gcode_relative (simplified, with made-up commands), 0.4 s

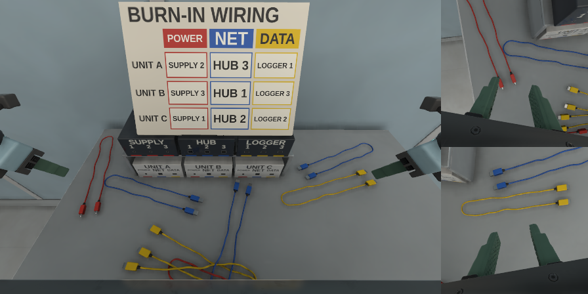R 411 -380 198, 29 11 -95, 35 -94 0, 44. L 413 385 201, 29 -11 -95, -35 -94 0, 44. Base. Head 0 48. Camera 170 2 546, 67 0 -75, 0 -100 0

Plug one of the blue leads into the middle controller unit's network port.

M100 (base) -68.8 -28.7 0.0
